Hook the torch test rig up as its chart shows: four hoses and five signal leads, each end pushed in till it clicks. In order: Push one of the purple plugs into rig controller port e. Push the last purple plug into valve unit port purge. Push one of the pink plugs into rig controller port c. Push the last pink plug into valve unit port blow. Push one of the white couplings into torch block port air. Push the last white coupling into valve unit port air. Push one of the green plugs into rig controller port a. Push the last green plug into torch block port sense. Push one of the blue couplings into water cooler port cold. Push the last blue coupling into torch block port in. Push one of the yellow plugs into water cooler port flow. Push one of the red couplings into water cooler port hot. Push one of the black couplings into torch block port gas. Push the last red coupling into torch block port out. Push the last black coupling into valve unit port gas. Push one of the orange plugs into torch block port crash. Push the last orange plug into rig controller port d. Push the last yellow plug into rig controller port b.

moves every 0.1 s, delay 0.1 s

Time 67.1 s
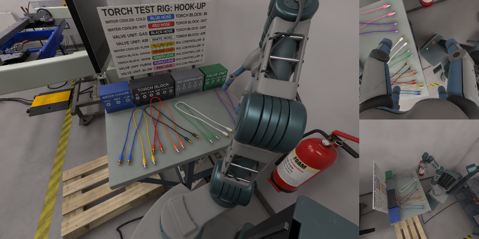C546 R559575359500600500439500420161t500407658i593500658m500593658r407500658e539548301 E449545

hold
R500497500
R500490500e500491501
R500482500e500482500
R500477500e500477500
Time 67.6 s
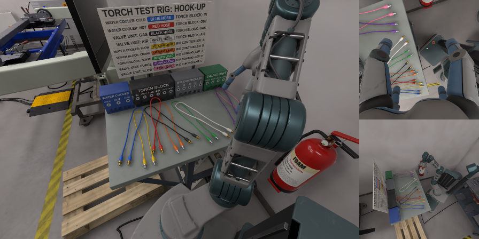C546 R559574359500600500439500420161t500407658i593500658m500593658r407500658e539549302 E449545

R500477500e500478500
R500481500e500478499
R499488500e500484497
Re500494498
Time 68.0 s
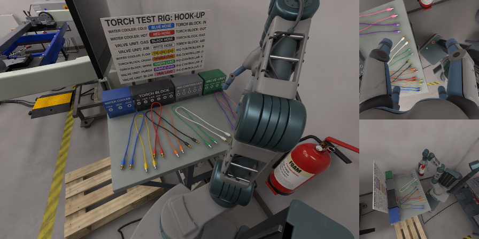C546 R559575359500600500439500420161t500407658i593500658m500593658r407500658e539549302 E449545

hold
hold
hold
R500500500 B499500500
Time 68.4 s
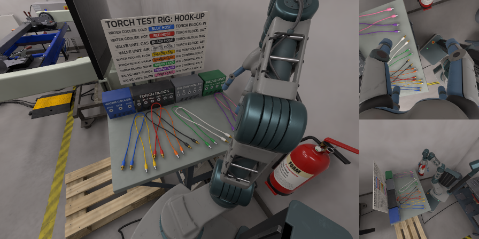C546 R559575359500600500439500420161t500407658i593500658m500593658r407500658e539548301 E449545

B490500500
B475500500
B462500500
B456500500
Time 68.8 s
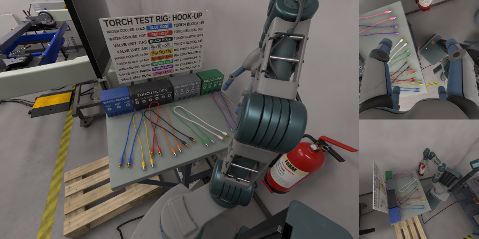C546 R559575359500600500439500420161t500407658i593500658m500593658r407500658e538548302 E449545

B458500500
B468500501
B484500501
B497500508
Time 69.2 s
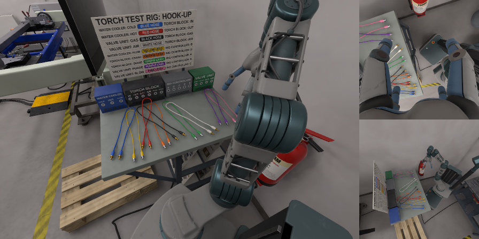C545 R559575359500600500439500420161t500407658i593500658m500593658r407500658e537548302 E449545

B501500524
B500500542
B500500553
B500500555
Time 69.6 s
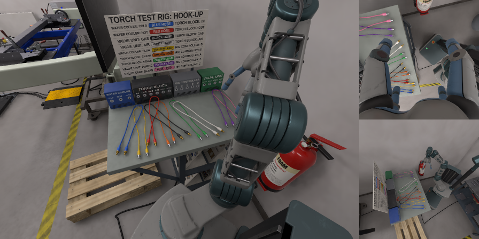C545 R559575359500600500439500420161t500407658i593500658m500593658r407500658e539548301 E449545

R498500501 B500500548
B500500534
B500500515
R501500500 B494500502
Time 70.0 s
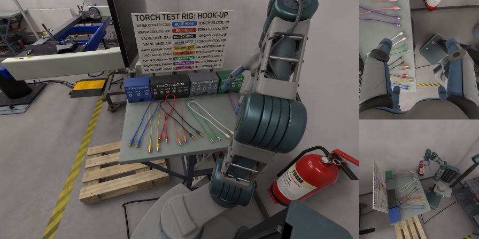C546 R559575359500600500439500420161t500407658i593500658m500593658r407500658e539548301 E449545

B481500497
B467500498
B455500499
B447500500
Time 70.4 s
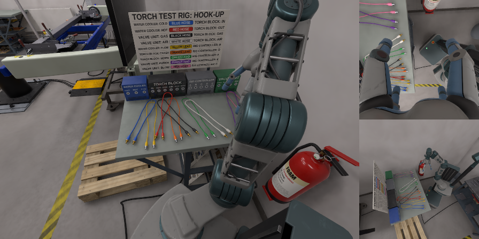C546 R559575359500600500439500420161t500407658i593500658m500593658r407500658e537548303 E449545

B443500500
B443500500
B447500500
B455500500
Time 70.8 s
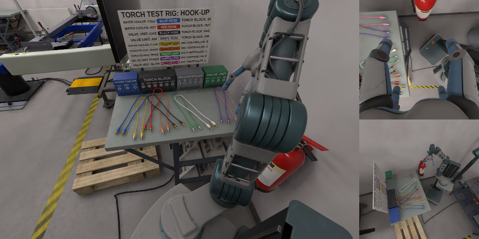C545 R559575359500600500439500420161t500407658i593500658m500593658r407500658e536548303 E449545

B466500500
B479500501
B492500499
B499500492
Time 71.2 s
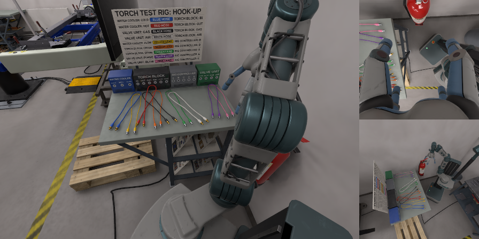C545 R559575359500600500439500420161t500407658i593500658m500593658r407500658e538548302 E449545

B501500481
B501500469
R501499499 B500500458
B500500448
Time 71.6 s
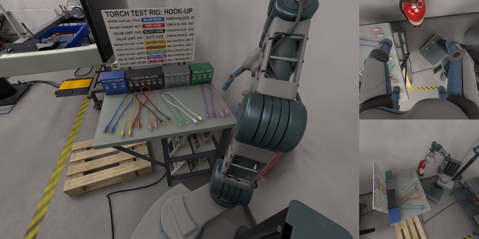C546 R559575359500600500439500420161t500407658i593500658m500593658r407500658e538548302 E449545

R501500499 B500500440
B500500434
B500500430
B500500426
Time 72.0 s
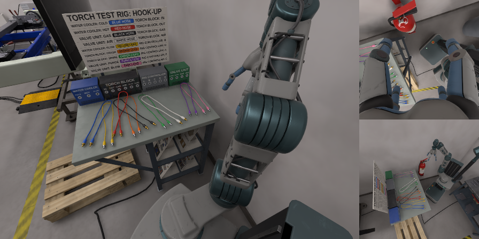C546 R559575359500600500439500420161t500407658i593500658m500593658r407500658e538548302 E449545

B500500424
B500500424
B500500427
B500500431
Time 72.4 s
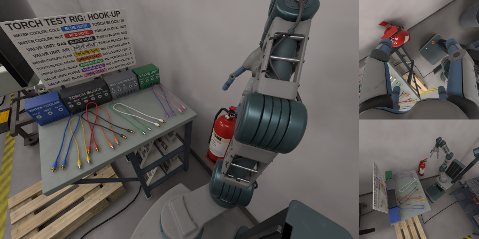C546 R559575359500600500439500420161t500407658i593500658m500593658r407500658e538548302 E449545

B500500436
B500500444
B500500453
B500500463
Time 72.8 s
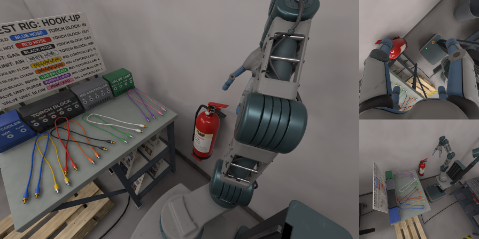C546 R559575359500600500439500420161t500407658i593500658m500593658r407500658e538548302 E449545

B500500473
B500500485
R499500501
hold
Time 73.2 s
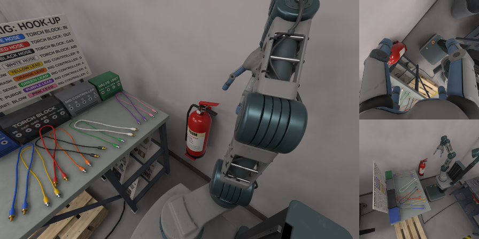C546 R559575359500600500439500420161t500407658i593500658m500593658r407500658e539548301 E449545

hold
hold
hold
B505500500
B516500500
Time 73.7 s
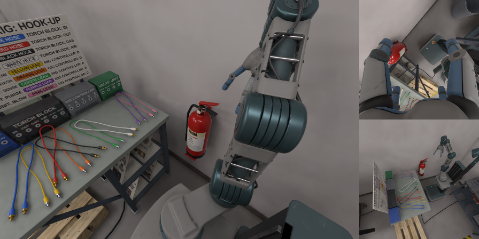C546 R559575359500600500439500420161t500407658i593500658m500593658r407500658e539548301 E449545

B529500500
B540500501
B549500501
B556500501
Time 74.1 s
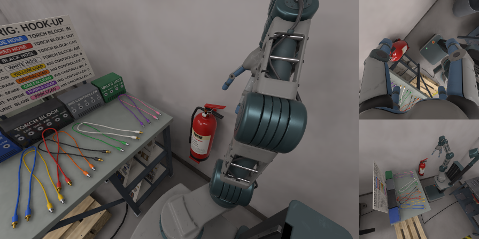C546 R559575359500600500439500420161t500407658i593500658m500593658r407500658e539548301 E449545

B560500501
B561500501
B559500502
B553500502
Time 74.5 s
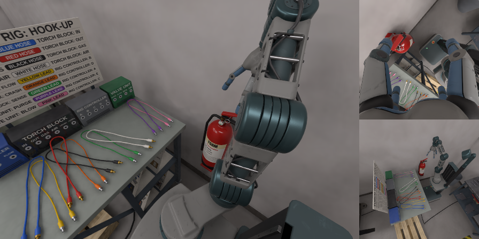C546 R559575359500600500439500420161t500407658i593500658m500593658r407500658e539548301 E449545

B545500501
B535500500
B523500500
B510500500
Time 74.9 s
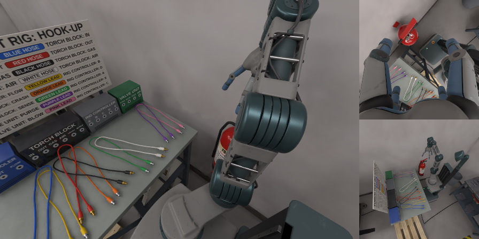C546 R559575359500600500439500420161t500407658i593500658m500593658r407500658e539548301 E449545

hold
hold
hold
hold
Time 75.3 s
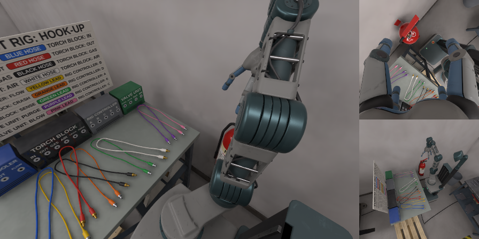C545 R559575359500600500439500420161t500407658i593500658m500593658r407500658e539548301 E449545

hold
E501500
E516501
E544504
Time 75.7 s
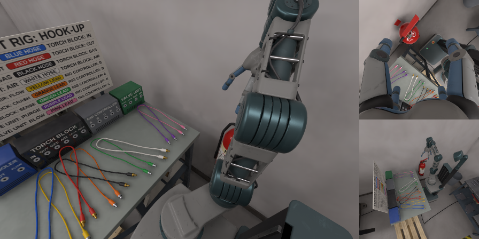C546 R559575359500600500439500420161t500407658i593500658m500593658r407500658e539548301 E449545

E578506
E606508
E621510
E620510
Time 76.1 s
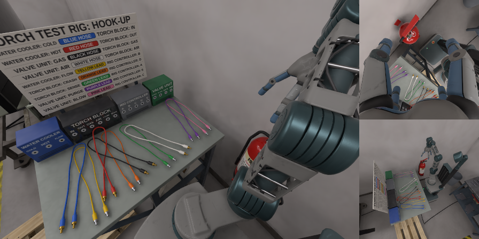C547 R592575338500600500420500440161t500407658i593500658m500593658r407500658e557548288 E465546

E602508
E569505
hold
hold
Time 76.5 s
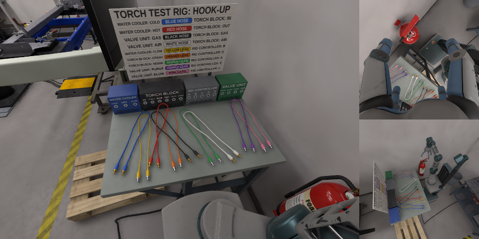C549 R630574287500600500402500483161t500407658i593500658m500593658r407500658e576547258 E491548

hold
hold
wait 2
R499501501t500501500i499500500m500499500r501500500
R496506508500503500500t500512500i488500500m500488500r512500500
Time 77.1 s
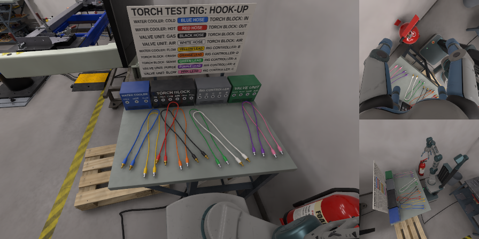C549 R633574280500600500401500488161t500407658i593500658m500593658r407500658e577547254 E494549

R492512515499506500500
R490515518498511500500t500511499i489500499m500489499r511500499
R490514518497516500500t500511499i490500499m500490499r510500499
R492512515497518500500t500512500i489500500m500489500r511500500
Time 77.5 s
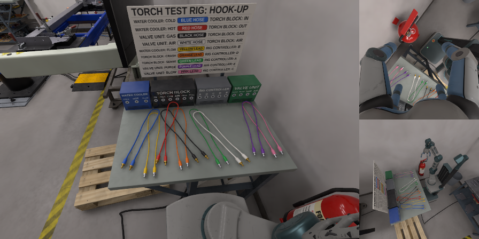C549 R630578285500600498400500497144t500419658i582500658m500581658r418500658e575547255 E494549

R493510513497519500500t500513500i488500500m500488500r512500500
R494509511497519500500t500513500i488500500m500488500r512500500
R494509511497518500500t500512500i488500500m500488500r512500500
R494510511497518499500t500512500i488500500m500488500r512500500
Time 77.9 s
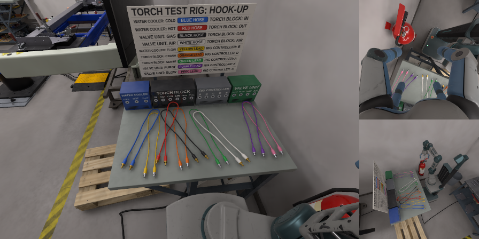C549 R626583291499600493403501524115t500435657i568500658m500568658r432500658e573547257 E494549

R494509511497518499500t500512500i488500500m500488500r512500500
R494509511497519499500t500512500i488500500m500488500r512500500
R495509511496519499500t500512500i488500500m500488500r512500500
R495509511496518498500t500512500i488500500m500488500r512500500
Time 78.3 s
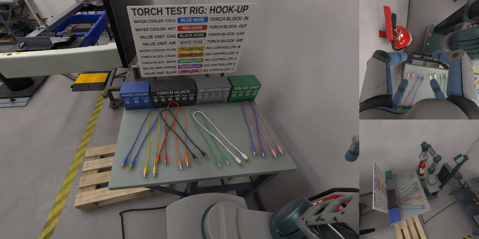C549 R624587295498599489413504549086t500450657i554500658m500554658r446500658e573547260 E494549

R494509511497518498500t500512500i488500500m500488500r512500500
R494509511497518498500t500512500i488500500m500488500r512500500
R494509510496518498500t500512500i487500500m500487500r513500500
R494510511496518497500t500505500i488500500m500487500r513500500
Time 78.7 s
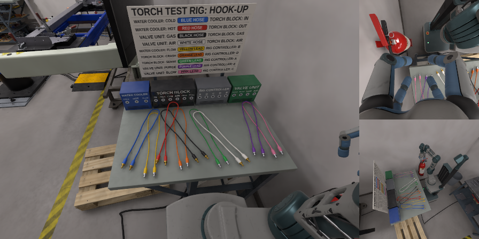C549 R621591300498599484430510570056t500465658i540500658m500540658r460500658e573547264 E494549

R494510511497519497500t500505500i493500500m500494500r507500500e505499505
R494509510497519497500i494500500m500494500r506500500
R495510510496518497500t500504499i495500498m500495498r505500498
R495510511496518497500t500511495i484500493m500483493r516500493
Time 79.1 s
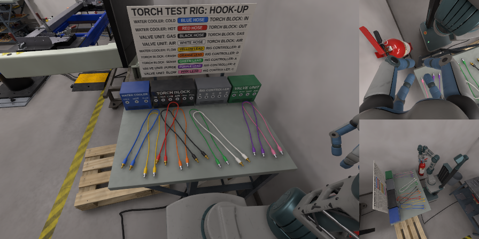C549 R619595304498598479452517586038t500473658i529500658m500530658r471500658e575547266 E494549

R495510511497518497500t500499500i499500500m500499500r501500500
R494510510497518496500t500497502i502500502
R494510510496518496500
R494510511496518496500t500498501
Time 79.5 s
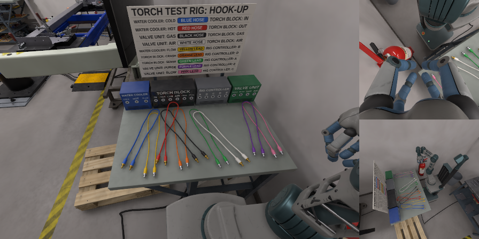C549 R616599308497597475477524594029t500475657i523500656m500523656r477500656e577547270 E494549

R495510511496518496500
R495510510496518495500
R495510510496518495500
R494510510497518495500
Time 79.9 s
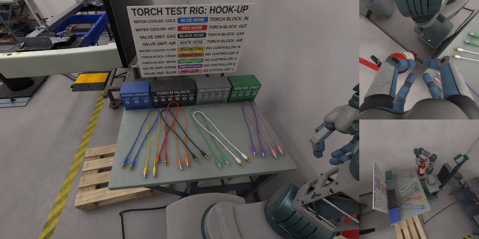C549 R614603313496595470504530595034t500474658i526500658m500526657r474500657e580547275 E494549

R494510510497518495500
R495510510496517495500
R495510511496517494500
R495510511496517494500
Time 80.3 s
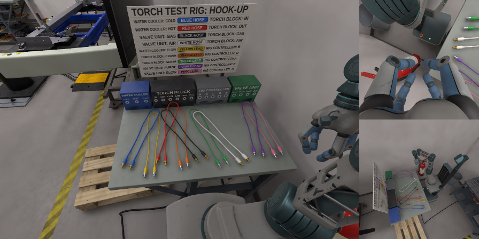C549 R611608317495594466531534589034t500474658i526500658m500526657r474500657e583547279 E494549

R494510510496518494500
R494511510496518494500
R495511510496517494500
R495510510496517493500
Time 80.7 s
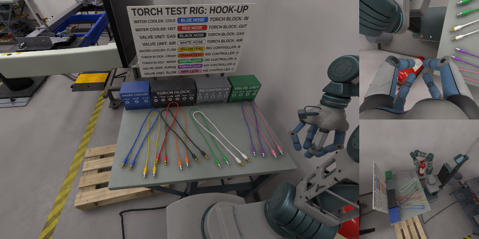C549 R609612321495592461556535575034t500474658i526500658m500526657r474500657e586548284 E494549

R495510510496517493500
R494510510496516493500
R495510510496516493500
R495511510496516492500
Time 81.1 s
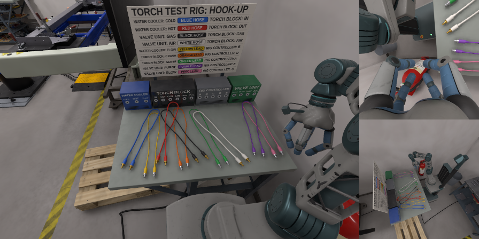C549 R606616325494590457576532556034t500474658i526500658m500526657r474500657e588550290 E494549

R495511509496517492500
R495510509496517492500
R494510510496516492500
R494511510496515492500
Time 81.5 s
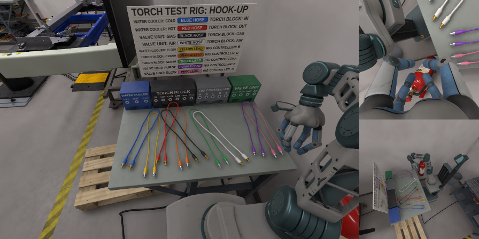C549 R604621329493588452591525534034t500474658i526500658m500526657r474500657e590552295 E494549

R495511510495516491500
R495511509495516491500
R494511510496515491500
R495511509496515491500
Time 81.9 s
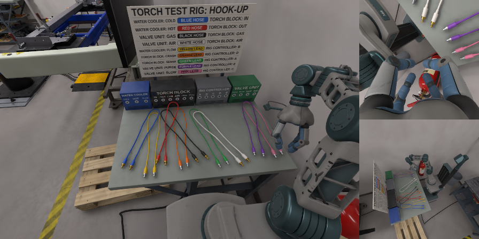C549 R602625333493585448599514510034t500474658i526500658m500526657r474500657e591555301 E494549

R495511509496516491500
R495511509496515490500
R495511509495515490500
R495511509495515490500
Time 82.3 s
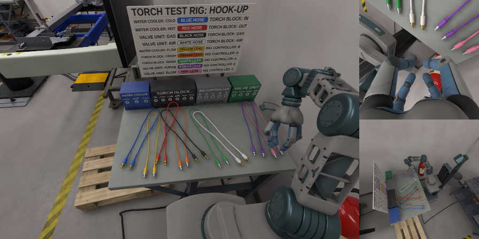C549 R600630337493583444599500487034t500474658i526500658m500526657r474500657e591558307 E494549

R495512509496515490500
R495512508496515490500
R496511508496515489500
R495512509495514489500
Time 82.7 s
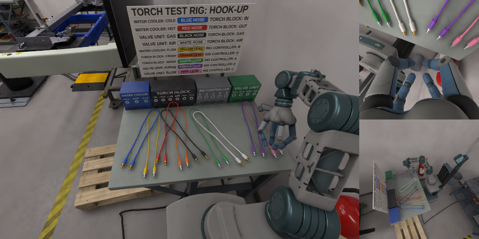C549 R597635340491580440592484465034t500474658i526500658m500526657r474500657e591561313 E494549

R495512509495514489500
R495513508495514489500
R496514508496513490500
R497509505498508493500
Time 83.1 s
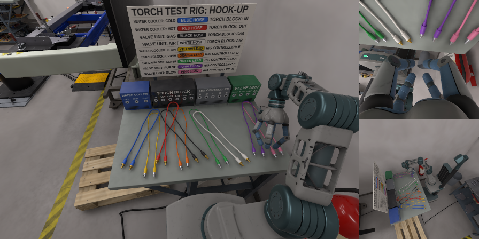C549 R595640344491577436579466448034t500474658i526500658m500526657r474500657e590566319 E494549

hold
R499500499500500500500
R500500500
hold
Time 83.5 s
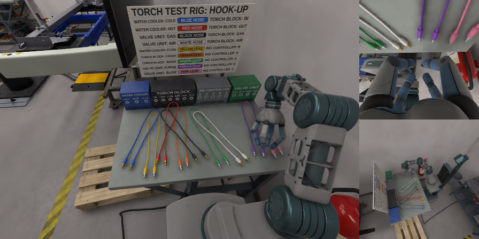C549 R595642345491576436573461444034t500474658i526500658m500526657r474500657e590567321 E494549

hold
R497511505498505496500
R495523510496510492500
R495527510497508493500
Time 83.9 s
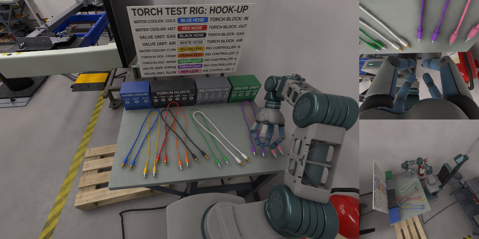C549 R594644346491575435570459442034t500474658i526500658m500526657r474500657e590569323 E494549

R496523506
R498513501
hold
R500500500
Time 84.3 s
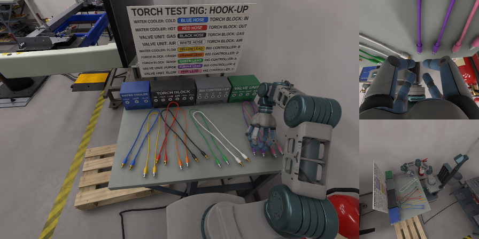C549 R593653349491574433563453439034t500474658i526500658m500526657r474500657e590575327 E494549

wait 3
R500500500
hold
hold
R501506503498500500500
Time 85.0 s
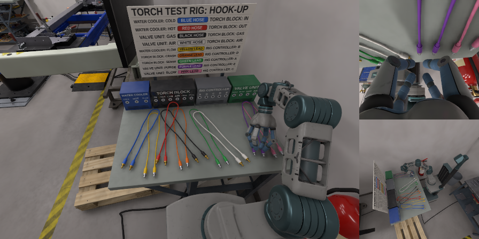C549 R593653349491574434563453439034t500474658i526500658m500526657r474500657e590575327 E494549

R501512506497499500500
R501517507495499500500
R501519506495499500500
R501517504
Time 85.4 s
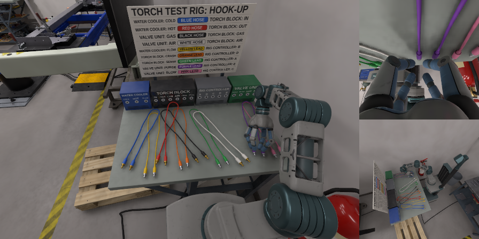C549 R593659351492571430564450442034t500474658i526500658m500526657r474500657e591580332 E494549

R500514502499499500500
R500510500
R500507500
hold
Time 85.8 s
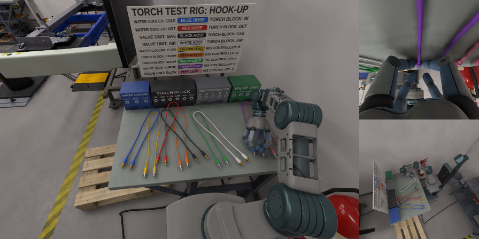C549 R593664352492569428564448443032t500476657i524500657m500526657r474500657e591587335 E494549

Rt500497501i503500501
Ri504500501
Rt500495502i505500502
hold
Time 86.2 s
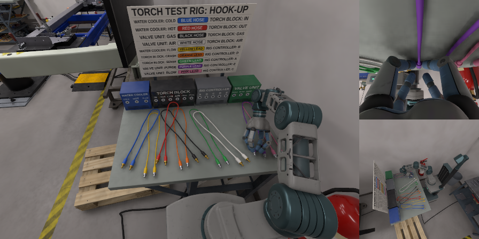C549 R593664352492569428564449443031t500477656i523500656m500526657r474500657e591587335 E494549

R500503500t500494502i506500502
Rt500493502i507500502
hold
Rt500492503i508500503
Rt500507502i493500502m500488500r512500500
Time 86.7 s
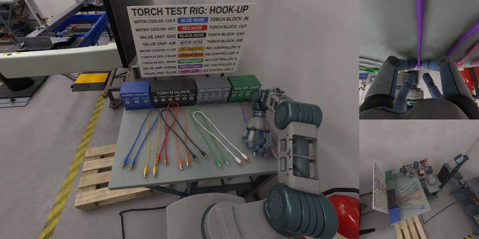C549 R593664352492569428564449443031t500477656i523500656m500526657r474500657e591587335 E494549

Rt500508502i492500502
R500504500t500505501i496500501m500494500r506500500
Rt500507494i486500491m500488491r512500491
Rt500518486i470500478m500474480r526500480
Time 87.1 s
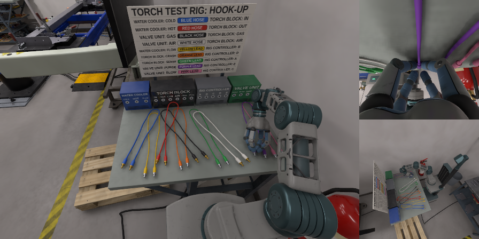C549 R593664352492570429564449443017t500481659i520500659m500517658r483500658e591587335 E494549

Rt500526480i460500467m500466470r534500470
Rt500525483i462500470m500472477r527500477
Rm500474479
Rt500523485
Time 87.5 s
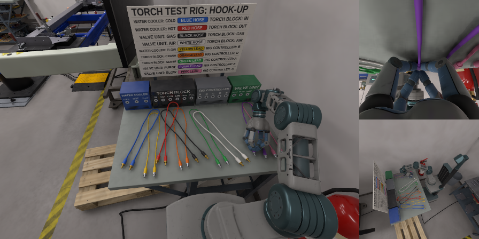C549 R593665352492569428564449443008t500482655i517500655m500508650r492500650e591587335 E494549

hold
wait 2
Re499503498
R500500500e498506496
R499493500501499502500e497500495
